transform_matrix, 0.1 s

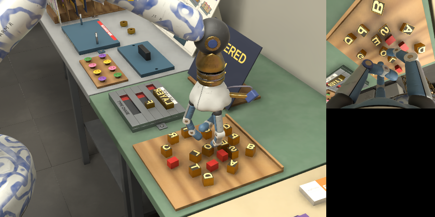R 519 -297 50, 1 1 -100, -100 0 -1, 36, tips 0 28 103, 21 12 146, -21 12 147. Base. Camera -186 -798 689, 62 56 -54, 65 -76 -4
matrix: -0.001 -1.000 0.009 0.519 -1.000 0.001 0.006 -0.297 -0.006 -0.009 -1.000 0.050; gripper: 0.036; thumb: 0.000 0.028 0.103; index: 0.021 0.012 0.146; middle: -0.021 0.012 0.147
base: 0.000 0.000 0.000

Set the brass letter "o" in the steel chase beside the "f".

matrix: -0.010 -1.000 0.009 0.519 -1.000 0.010 0.006 -0.297 -0.006 -0.009 -1.000 0.045; gripper: 0.035; thumb: 0.000 0.028 0.102; middle: -0.022 0.012 0.147
